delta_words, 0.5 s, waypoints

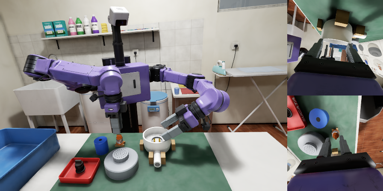R -131 327 541, -1 100 0, 9 0 100, 30. L 61 327 506, -82 56 8, -9 0 -100, 75. Base. Camera 1281, -2 33 94, 100 7 0

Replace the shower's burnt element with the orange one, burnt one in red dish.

R right 2 down 14 away 1 tipaway 0 L down 4 near 1 tipaway 0 close 1
